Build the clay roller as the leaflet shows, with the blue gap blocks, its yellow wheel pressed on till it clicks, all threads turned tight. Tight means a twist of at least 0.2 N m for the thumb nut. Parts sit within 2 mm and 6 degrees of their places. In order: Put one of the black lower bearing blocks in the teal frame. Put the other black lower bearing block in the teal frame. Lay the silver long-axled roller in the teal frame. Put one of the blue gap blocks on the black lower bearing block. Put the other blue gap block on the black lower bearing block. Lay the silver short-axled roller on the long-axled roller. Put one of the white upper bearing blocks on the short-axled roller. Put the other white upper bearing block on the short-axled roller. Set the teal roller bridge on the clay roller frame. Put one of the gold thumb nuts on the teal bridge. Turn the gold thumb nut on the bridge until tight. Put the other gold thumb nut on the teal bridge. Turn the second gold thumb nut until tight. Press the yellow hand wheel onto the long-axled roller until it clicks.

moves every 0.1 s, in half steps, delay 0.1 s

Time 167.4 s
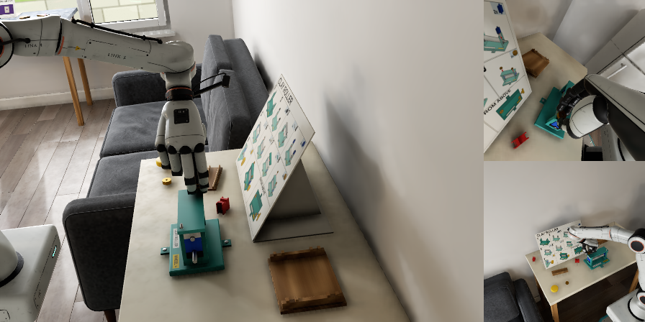C528 R463654520501600499504499400012t517549676i534581677m508584677r486561579l469559572e369560505

R497502496500538502500
R497500496500528502500t515533487
R497502496500520500500
R497502496502516500500t516534487
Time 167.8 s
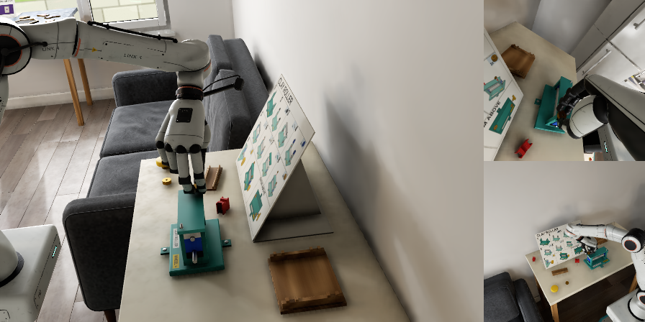C528 R464654520500600499480499402012t517549676i534581677m509585677r486561579l469559572e376563508

R497500496502514502500
R497500496500514502500
R498498498500498500500
Rt516534486m499485493
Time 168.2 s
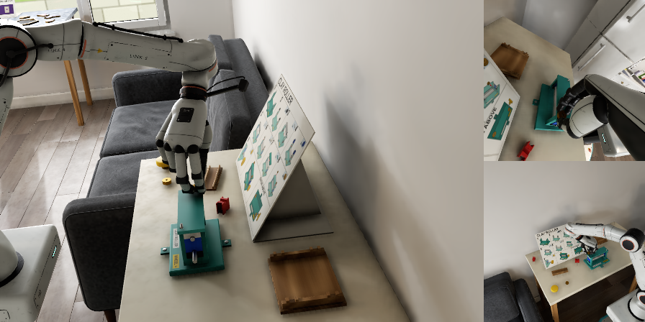C528 R464654520500600499473499404012t518549676i534581677m509585677r486561579l469559572e379565509

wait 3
Rt511526491i496488495m499489495
Rt504509498i499496499m500496499
Rt500499500i500501500m500501500
Rt500499500
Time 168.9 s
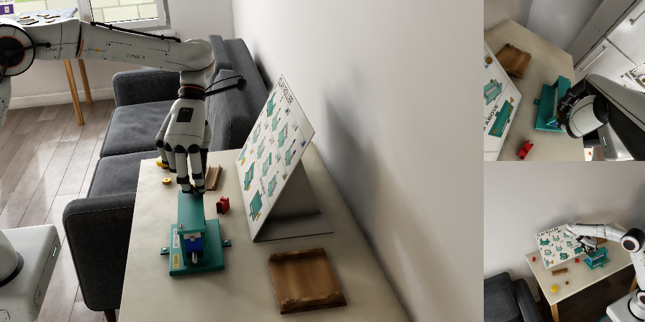C528 R464654520500600499476499403014t519548676i535582678m509585677r486561579l469559572e377564508

Rt501499500i500502500m500502500
Rt501499500i500502500m500502500
Rt501495500i500507500m500506500r500499502l500499502
Rt502491500i500511500m500509500
Ri499512500m500506500r500497508l501497507
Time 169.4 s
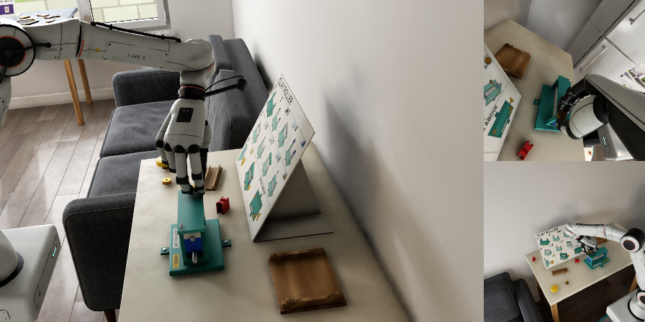C528 R463654520500600499475499403021t520545676i535586678m509589677r486561580l469559573e378564508

Rt501497500i499507500m500501500r500498505l501499504
Ri499500500r500498509l501498507
Rr500499507l501499506
Ri500497500r500499506l501499505
